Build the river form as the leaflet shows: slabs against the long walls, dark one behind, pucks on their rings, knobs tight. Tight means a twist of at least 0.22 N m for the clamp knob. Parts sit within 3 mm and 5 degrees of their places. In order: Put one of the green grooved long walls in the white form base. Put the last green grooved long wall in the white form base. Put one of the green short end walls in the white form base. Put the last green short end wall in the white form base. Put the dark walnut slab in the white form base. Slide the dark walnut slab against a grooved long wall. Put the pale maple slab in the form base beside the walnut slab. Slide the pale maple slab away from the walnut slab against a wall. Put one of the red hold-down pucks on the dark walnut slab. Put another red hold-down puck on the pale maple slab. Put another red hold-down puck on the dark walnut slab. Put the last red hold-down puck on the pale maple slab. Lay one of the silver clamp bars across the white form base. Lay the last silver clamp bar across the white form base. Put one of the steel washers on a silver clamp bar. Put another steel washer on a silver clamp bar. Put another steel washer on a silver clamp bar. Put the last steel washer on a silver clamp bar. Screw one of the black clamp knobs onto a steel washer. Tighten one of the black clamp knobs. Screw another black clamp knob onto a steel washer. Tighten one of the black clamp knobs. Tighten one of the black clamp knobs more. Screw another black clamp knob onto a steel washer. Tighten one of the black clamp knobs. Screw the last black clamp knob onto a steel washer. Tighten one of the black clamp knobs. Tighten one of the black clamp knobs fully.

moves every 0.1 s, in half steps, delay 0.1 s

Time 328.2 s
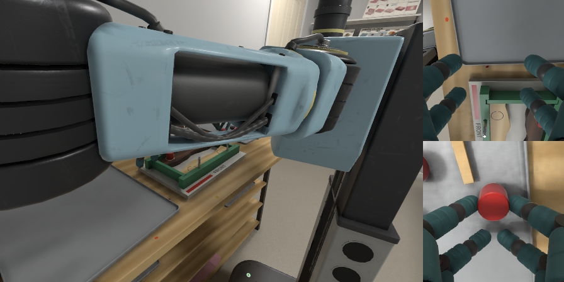C523 R515588500500600500421500438024t519480631i519520631m481512628r481489629e590518489 L458554348500600500421500562055t519536631i519464631m481464631r481536631e475506274

R501446498t500502500m500505502r500495502
R501440498i500497500r500496501
R502444499t500502500i500498500m500503501r500497501
R502462499m500503500r500497500
Rt500501499
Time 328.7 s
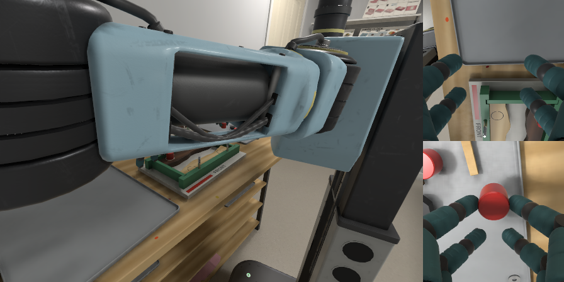C523 R515579499500600500421500438025t519480631i519521631m481517630r481484630e591516489 L458554348500600500421500562055t519536631i519464631m481464631r481536631e475506274

Ri500498499m500502500
hold
Rt500502500i500497499m500499500r500501500
Rt500505499i500492498m500495499r500505499
R499496490t500507498i500489496m500491497r500509497
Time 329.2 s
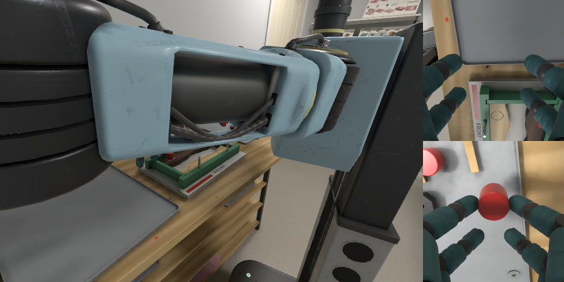C523 R515578500500600500421500438025t519480631i519521631m481517630r481484630e591516489 L458554348500600500421500562055t519536631i519464631m481464631r481536631e475506274

R496488476t500506498i500490497m500494498r500506498
R486476450t500504499i500493498m500498500r500502500
R476462421500498500500t500503499i500495499m500503501r500497501
R470450396500496500500t500502500i500496500m500504502r500496502
R466442383i500497499m500504501r500496501
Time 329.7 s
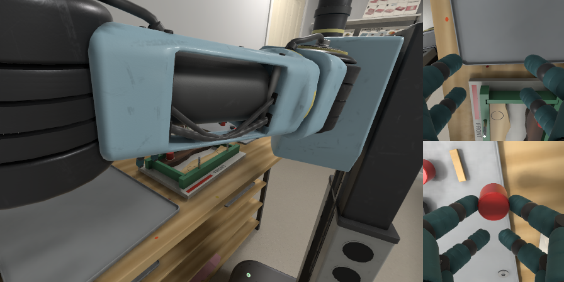C523 R512573489500600500422500437024t519480631i519521631m481514629r481487629e589516489 L458554348500600500421500562055t519536631i519464631m481464631r481536631e475506274

R464442375500496500500t500502500i500497499m500503501r500497501
R463448371m500503501r500497501e432496502
R462456369498496501500t500502500
R461468365498496499500i500498499
R461480364498496499500t500501499
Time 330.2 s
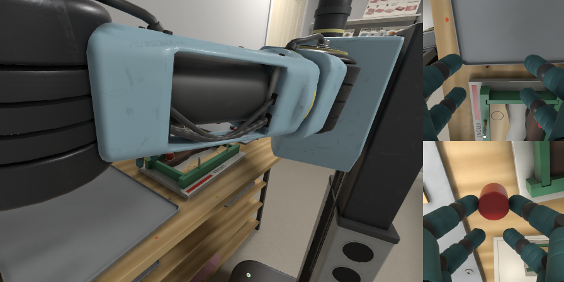C523 R505563465500600501423500436025t519480631i519521631m481518631r481484631e577516489 L458554348500600500421500562055t519536631i519464631m481464631r481536631e475506274

R460490362498496501500i500498500m500501500r500499500
R460496362498496501500
R460498362498496501500t500501500
R460498362500496500500
R460498362498494501500t500502500i500497499e386506446
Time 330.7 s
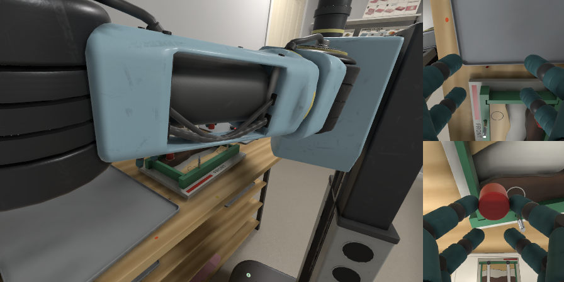C523 R496562438500600501425501434026t519479631i519521631m481518631r481483631e555519484 L458554348500600500421500562055t519536631i519464631m481464631r481536631e475506274

R460498362e390504439
R463500363498496501500e394500429
R463500363499496502500
R463500363499496502500t500501500
R462500369499496502500
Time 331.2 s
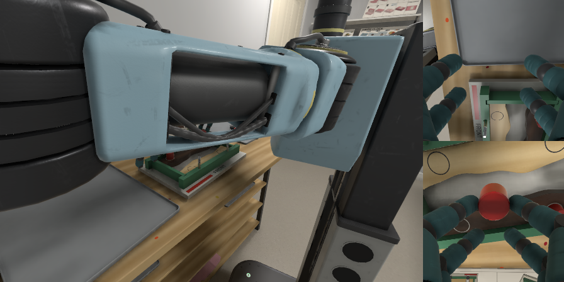C523 R488562410501600501427501432025t519480631i519521631m481519631r481483631e534519470 L458554348500600500421500562055t519536631i519464631m481464631r481536631e475506274

R465504379i500498500
R474518404498496501500
R483540436
R492556465
R498560486499500502500
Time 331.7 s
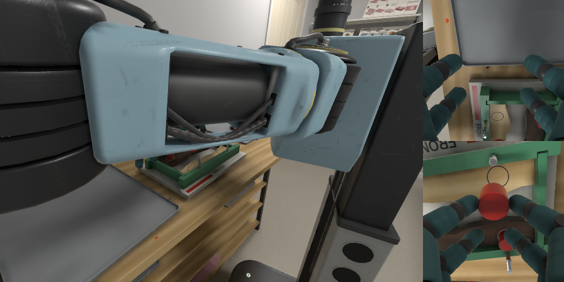C523 R482567392501600500429501430026t519480631i519521632m481519631r481483631e523521456 L458554348500600500421500562055t519536631i519464631m481464631r481536631e475506274

R501548498i500498499
R502530499
hold
hold
R502500501
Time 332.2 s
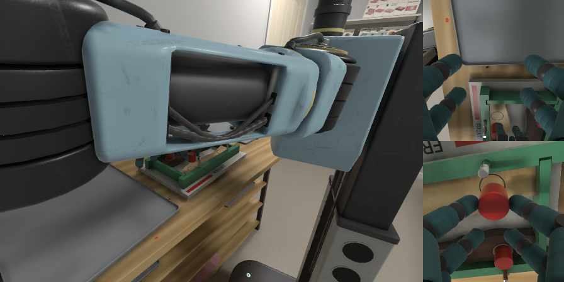C523 R482573391500600500428500430025t519480631i519521631m481519631r481483631e524524455 L458554348500600500421500562055t519536631i519464631m481464631r481536631e475506274

hold
hold
hold
R503498503
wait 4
R505512503
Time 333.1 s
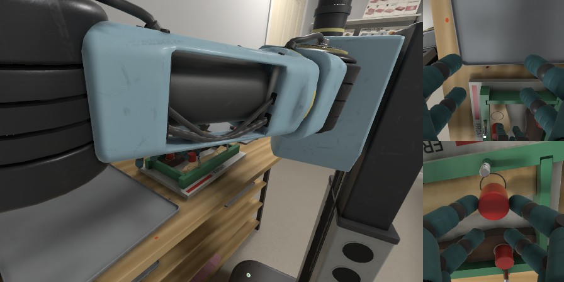C523 R482573392500600500428500430025t519480631i519521631m481519631r481483631e524524456 L458554348500600500421500562055t519536631i519464631m481464631r481536631e475506274

R505522503
R505534503
R503536503
R502534501
R502526501
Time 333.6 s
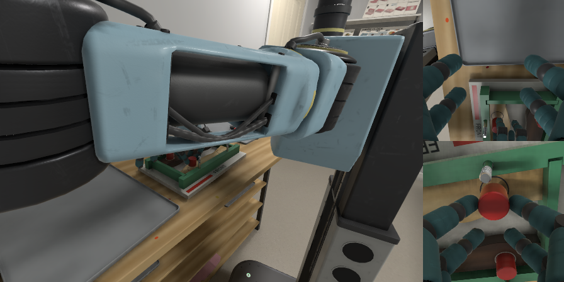C523 R482579392500600500428500430025t519480631i519521631m481519631r481483631e525527456 L458554348500600500421500562055t519536631i519464631m481464631r481536631e475506274

hold
R502506501i500499500
Rt500501500
Rt500499500i500501500m500501500r500499500
Rt500496500i500503500m500504500r500496500
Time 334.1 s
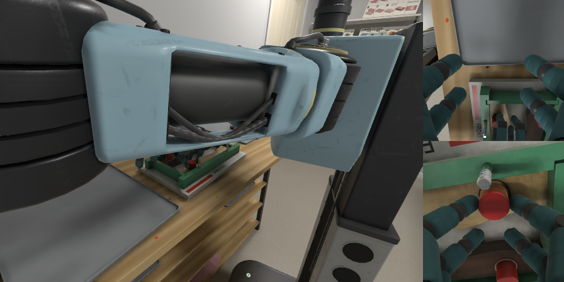C523 R482581392500600500428500430026t519479631i519522631m481519631r481482631e525528456 L458554348500600500421500562055t519536631i519464631m481464631r481536631e475506274

Rt500494500i500505500m500506500r500494500
Rt500494500i500505500m500507500r500492500
Rt500497500
Rr500496500
hold
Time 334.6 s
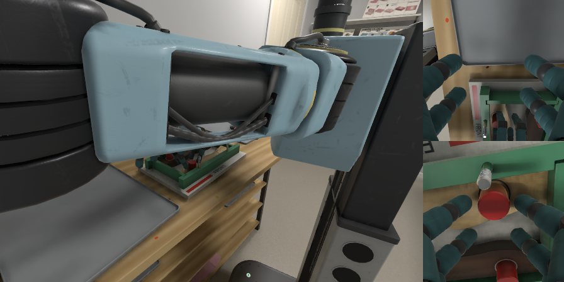C523 R482581392500600500428500430038t519473632i519527631m481526631r481474631e525528456 L458554348500600500421500562055t519536631i519464631m481464631r481536631e475506274

R504486501m500501500
R504468501e494480500
R502440501
R502420501
R502416499
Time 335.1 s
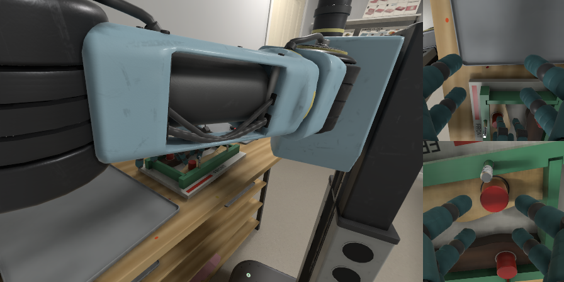C523 R482576392500600500428500430038t519473632i519527631m481527631r481473631e524525456 L458554348500600500421500562055t519536631i519464631m481464631r481536631e475506274

R504428501
R502452499
R502474501
hold
hold
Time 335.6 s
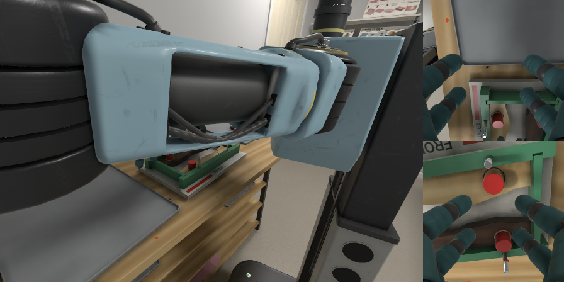C523 R482564392500600500428500430038t519473632i519527631m481527631r481473631e523520456 L458554348500600500421500562055t519536631i519464631m481464631r481536631e475506274

hold
R511498518500506500500t500499499i500501499m500502500r500498500
R521500540500516500500
R539500574500530500500t500499500i500501500
R554500606500542500500
R563498626500550500500e593504599
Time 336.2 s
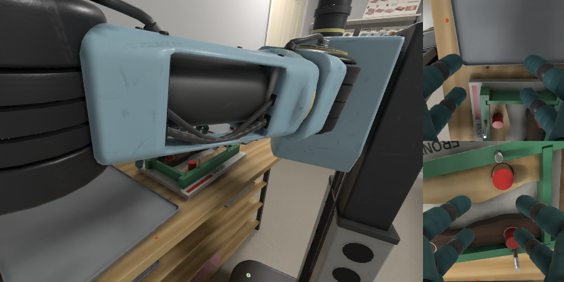C523 R486564399500600500422500437040t519472631i519528631m481529631r481472631e529521464 L458554348500600500421500562055t519536631i519464631m481464631r481536631e475506274

R568498637500554500500e607498597
R571500638499556498500e621492593
R571500638501556498500
R571500640501556498500
R571498640501556498500
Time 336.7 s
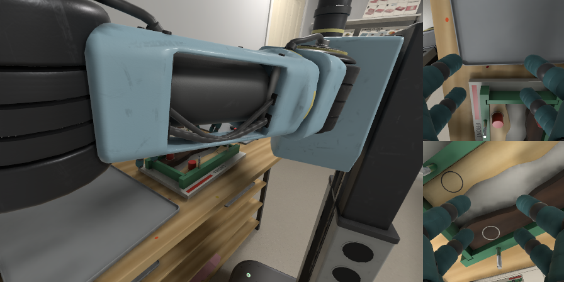C523 R498564425499600499405499469041t519472631i519529631m481529631r481472631e553520483 L458554348500600500421500562055t519536631i519464631m481464631r481536631e475506274

R571500640501558498500
R571500640501558498500
R571500640501558498500
R571502640502556499500
R571510638502556499500
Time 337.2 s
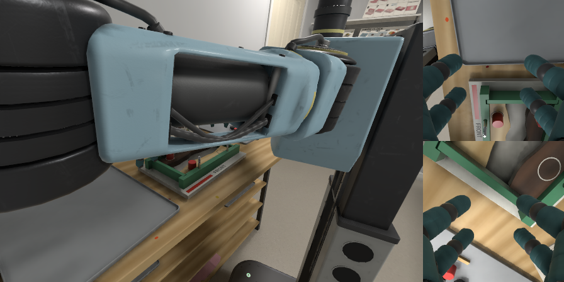C523 R512564453500600499400500508041t519472631i519529631m481529631r481472631e582516489 L458554348500600500421500562055t519536631i519464631m481464631r481536631e475506274

R570520636502556499500
R568532635502556499500
R567544631502554499500
R566552629502552499500
R562554622502550499500
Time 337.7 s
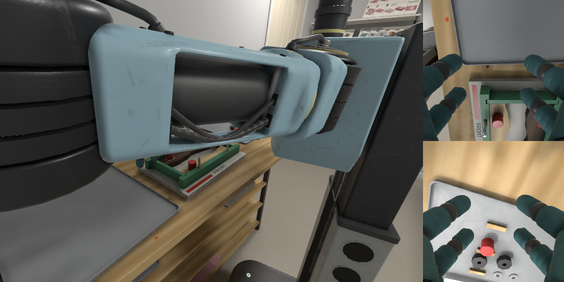C523 R525570480500600499410500544041t519472631i519529631m481529631r481472631e603512486 L458554348500600500421500562055t519536631i519464631m481464631r481536631e475506274

R553546602502542499500
R542536578502532499500
R525522547
R514510521502510499500
R506502507
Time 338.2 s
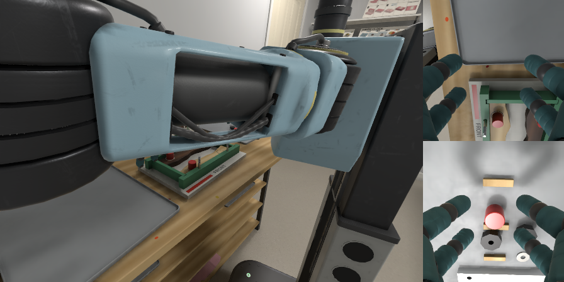C523 R534578497500600499423500564041t519472631i519529631m481529631r481472631e608510484 L458554348500600500421500562055t519536631i519464631m481464631r481536631e475506274

hold
hold
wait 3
R498500494
hold
hold
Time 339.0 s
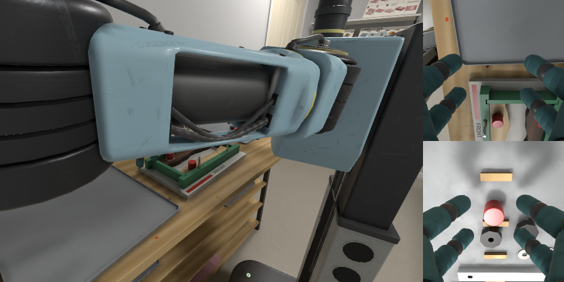C523 R534578497500600500424500565041t519472631i519529631m481529631r481472631e608510484 L458554348500600500421500562055t519536631i519464631m481464631r481536631e475506274

hold
hold
R501512498
R501526498
R502544499
R500552500
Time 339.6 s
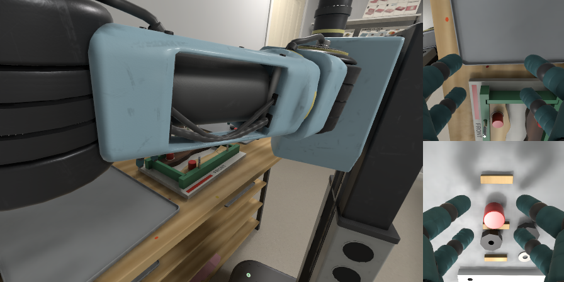C523 R534580497500600500424500565041t519472631i519529631m481529631r481472631e608510484 L458554348500600500421500562055t519536631i519464631m481464631r481536631e475506274

R502548499
R501536498t500505500i500495500m500495500r500505500
R501522498
Rt500505500i500495500
Rt500505500i500495500m500495500r500504500
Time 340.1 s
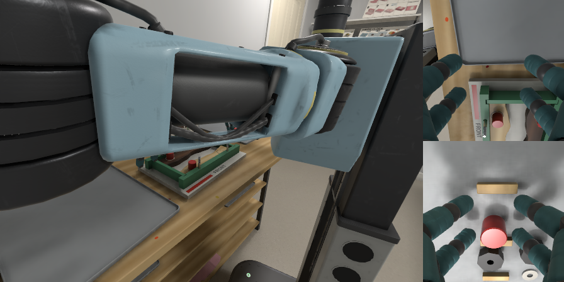C523 R534589497500600500424500565033t519476631i519525631m481525631r481475631e606512485 L458554348500600500421500562055t519536631i519464631m481464631r481536631e475506274

Rt500501500i500499500m500498500r500501500
Rt500507498i500490497m500490498r500510498
Rt500501500i500498500m500498500r500503500
Rt500506499i500491498m500492498r500508498
Rt500498501i500502501m500500501r500500501
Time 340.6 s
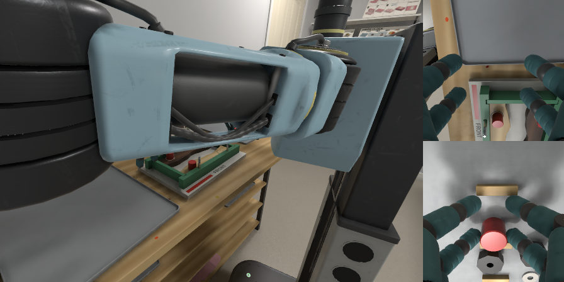C523 R534589497500600500424500565020t519482631i519518630m481521631r481479631e606512485 L458554348500600500421500562055t519536631i519464631m481464631r481536631e475506274

R502492499
R502482499
R502464499m500499500r500501500
R501448498r500502500
R501440498m500498499r500502499
